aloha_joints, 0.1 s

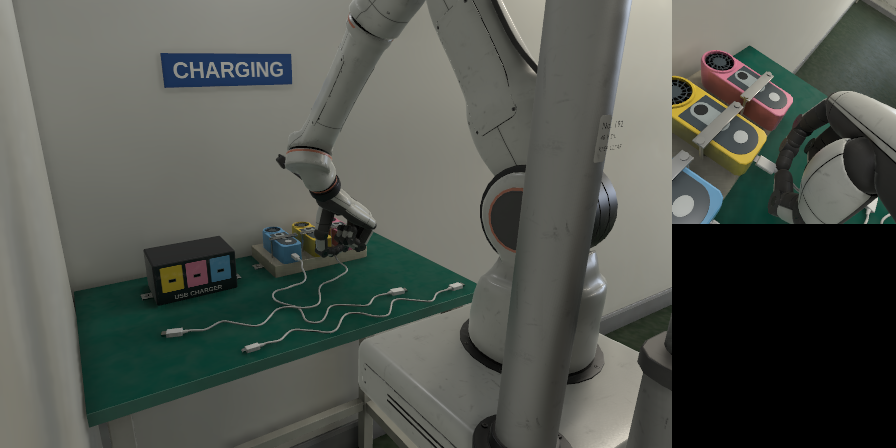R joints -9 25 116 -64 49 123, 609 -24 42, 17 13 -98, 13 -99 -11, 0, tips 25 58 155, 30 76 158, 10 64 89, -15 61 80, -31 59 73. Torso joints 472. Base. Camera -277 476 460, 82 -47 -31, -50 -87 -1
[-0.155, 0.445, 2.029, -1.119, 0.847, 2.154, 0.00, 0.025, 0.058, 0.155, 0.030, 0.076, 0.158, 0.010, 0.064, 0.089, -0.015, 0.061, 0.080, -0.031, 0.059, 0.073, 0.472, 0.000, 0.000, 0.000]

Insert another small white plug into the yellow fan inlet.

[-0.162, 0.422, 2.057, -1.129, 0.839, 2.167, 0.00, 0.026, 0.072, 0.147, 0.029, 0.061, 0.149, 0.010, 0.064, 0.089, -0.015, 0.061, 0.079, -0.030, 0.059, 0.073, 0.473, 0.000, 0.000, 0.000]
